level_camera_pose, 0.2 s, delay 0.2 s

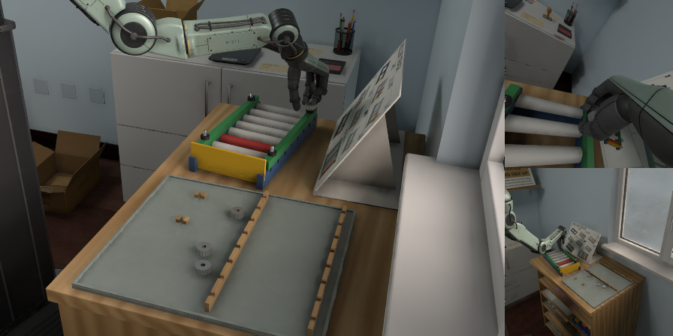R 160 580 1391, 1 100 0, 71 -1 70, 29, tips 22 35 149, 30 79 150, 9 88 152, -13 48 79. Base. Camera 668, 2 49 87, 100 -4 0
R540645598501600500571499570029t500500500i500500500m500500500r500500500 B500500500

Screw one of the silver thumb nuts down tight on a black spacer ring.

R550645591500600500571500570025t498499500m499488497 B500500499
